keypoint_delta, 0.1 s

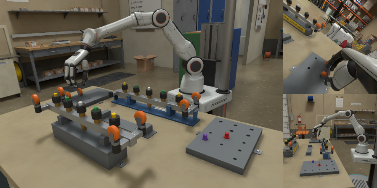R -369 306 1091, -3 100 -5, -63 -6 -77, 32, tips 21 39 176, 33 93 178, 9 93 178, -14 57 94, -30 55 84. Base. Camera 402, -2 33 94, 100 5 0

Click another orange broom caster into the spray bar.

R498504501494500496500500504t500500500i500500500m500500499r500500500l500500500 B500500500
